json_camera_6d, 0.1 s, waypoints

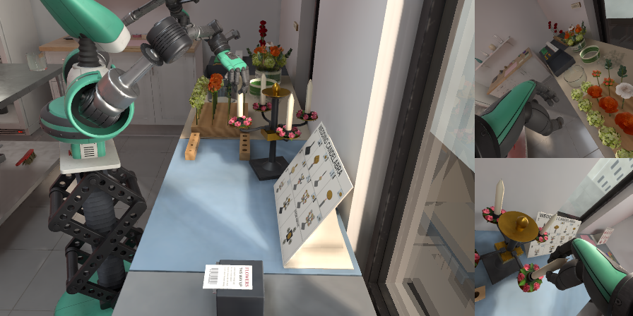R 7 -241 1320, 6 90 44, 71 27 -65, 12, tips 15 33 124, 24 61 126, 6 58 124, -10 43 56, -22 42 51. L -238 -567 1737, 5 85 52, -12 52 -84, 33, tips 15 -23 124, 24 -71 126, 6 -71 125, -10 -40 66, -21 -39 60. Base. Camera 743, 1 -89 -46
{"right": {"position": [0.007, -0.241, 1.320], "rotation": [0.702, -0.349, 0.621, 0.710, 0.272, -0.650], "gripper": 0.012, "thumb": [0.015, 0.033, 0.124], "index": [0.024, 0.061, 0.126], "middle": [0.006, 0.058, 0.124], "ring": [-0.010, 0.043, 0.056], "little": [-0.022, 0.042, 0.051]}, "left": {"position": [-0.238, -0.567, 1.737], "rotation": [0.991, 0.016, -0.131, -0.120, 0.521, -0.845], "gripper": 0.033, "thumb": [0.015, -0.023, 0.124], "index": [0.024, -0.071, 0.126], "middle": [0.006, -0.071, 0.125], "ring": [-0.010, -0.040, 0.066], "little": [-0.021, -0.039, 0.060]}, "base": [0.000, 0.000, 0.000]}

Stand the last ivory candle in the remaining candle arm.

{"right": {"position": [0.006, -0.240, 1.321], "rotation": [0.702, -0.341, 0.625, 0.710, 0.275, -0.648], "gripper": 0.000, "thumb": [0.018, 0.044, 0.121], "index": [0.022, 0.050, 0.123], "middle": [0.006, 0.055, 0.123], "ring": [-0.010, 0.043, 0.056], "little": [-0.021, 0.042, 0.051]}, "left": {"position": [-0.237, -0.567, 1.737], "rotation": [0.991, 0.016, -0.131, -0.120, 0.521, -0.845], "gripper": 0.033, "thumb": [0.015, -0.023, 0.124], "index": [0.024, -0.071, 0.126], "middle": [0.006, -0.071, 0.125], "ring": [-0.010, -0.040, 0.066], "little": [-0.021, -0.039, 0.060]}, "base": [0.000, 0.000, 0.000]}
